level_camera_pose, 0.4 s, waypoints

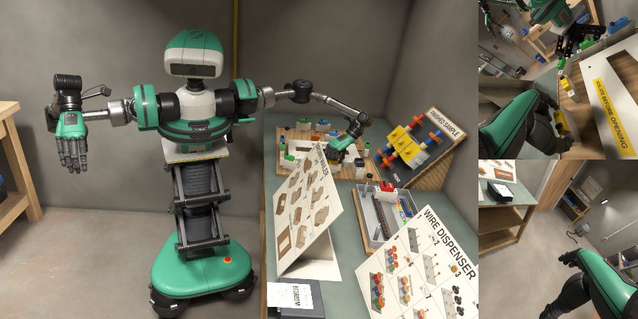R -444 517 903, 0 100 0, 29 0 -96, 96, tips 15 -12 123, 21 106 124, 4 106 125, -13 107 122, -28 104 102. L 433 755 1345, 0 100 -1, 97 1 24, 38, tips 15 -10 125, 15 -83 126, 7 -43 74, -10 -41 66, -22 -40 59. Base. Camera 826, 1 49 87, 100 -3 0
R389629476500600500529500404096t500500500i500500500m500500500r500500500l500500500 L608689586500600499597501524038t500500500i500500500m500500500r500500500l500500500 B500500500

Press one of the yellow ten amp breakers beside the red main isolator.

L608689586500600499597501524011t501474496i502525496m500500498r500500498l501500499
